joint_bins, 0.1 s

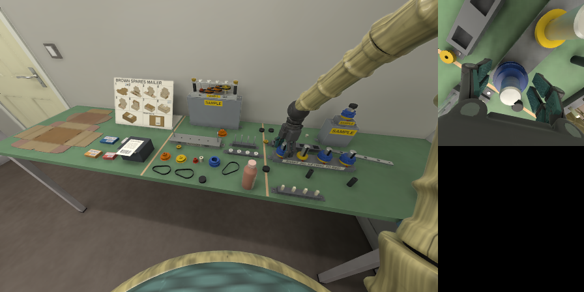R joints 145 18 -4 108 -21 -37 -97, 696 -375 934, 0 0 -100, -98 -18 0, 80. Torso joints 597. Base. Camera 135 -5 1455, 76 -4 -65, -5 -100 0

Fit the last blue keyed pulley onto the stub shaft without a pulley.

132 127 129 128 129 124 128 183 128 128 128 128
